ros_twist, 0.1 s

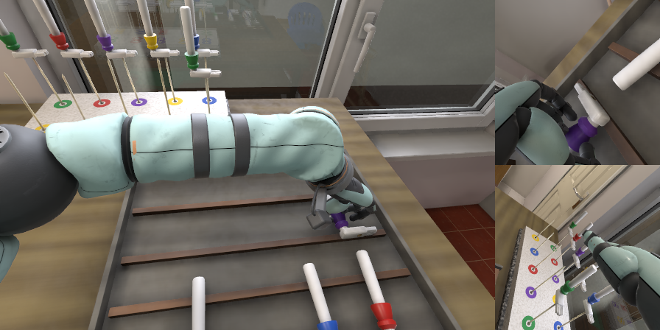R 645 -88 295, 12 21 -97, 47 85 24, 25, tips 46 87 63, 22 121 81, 3 129 86. L 484 -226 21, 0 0 -100, 0 100 0, 19, tips 14 -18 90, 14 -61 91, 6 -36 61. Base. Head -9 23. Camera 289 -15 375, 69 -14 -71, -14 -99 6

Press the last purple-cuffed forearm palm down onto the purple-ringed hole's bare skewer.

right_twist: {linear: {x: 0.000, y: 0.000, z: 0.000}, angular: {x: 0.00, y: 0.00, z: 0.00}}
right_gripper: {position: 0.025}
right_thumb: {thumb_x: 0.000, thumb_y: 0.000, thumb_z: 0.000}
right_index: {index_x: 0.000, index_y: 0.000, index_z: 0.000}
right_middle: {middle_x: 0.000, middle_y: 0.000, middle_z: 0.000}
left_twist: {linear: {x: 0.000, y: 0.000, z: 0.000}, angular: {x: 0.00, y: 0.00, z: 0.00}}
left_gripper: {position: 0.015}
left_thumb: {thumb_x: -0.002, thumb_y: -0.027, thumb_z: 0.000}
left_index: {index_x: -0.003, index_y: 0.028, index_z: -0.003}
left_middle: {middle_x: 0.000, middle_y: 0.000, middle_z: 0.000}
cmd_vel: {linear: {x: 0.000, y: 0.000}, angular: {z: 0.00}}
head: {pan: 0.00, tilt: 0.00}
